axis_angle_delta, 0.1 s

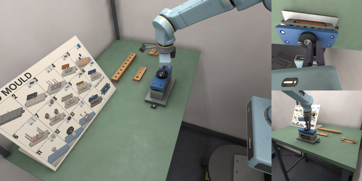R 588 15 122, 0 1 -100, 34 -94 -1, 9. Camera 440 576 570, 33 -62 -71, -91 -41 -6

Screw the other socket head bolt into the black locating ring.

position: -0.2 0.0 0.1; rotation: 0.00 0.00 -1.00 28.5; gripper: 0.6
